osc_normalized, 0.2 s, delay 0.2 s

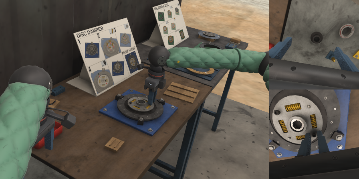R 608 -557 54, 0 0 -100, -15 -99 0, 17. L 753 71 176, 0 0 -100, 0 100 0, 110. Camera 406 534 707, 22 -85 -48, -94 -32 12

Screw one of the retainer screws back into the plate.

[0.000, -0.001, -0.003, 0.000, 0.001, 0.636, 0.68, 0.000, 0.000, 0.000, 0.000, 0.000, 0.000, -1.00]
